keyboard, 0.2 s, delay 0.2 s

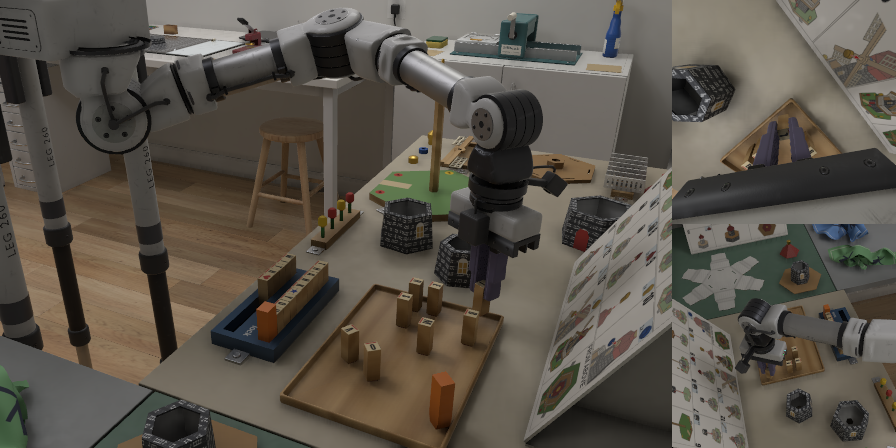R 196 438 723, 0 100 0, 57 0 -82, 15. Camera 495, 0 43 90, 100 0 0

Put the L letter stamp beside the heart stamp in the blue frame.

> a35 r17 w2 e18 x15
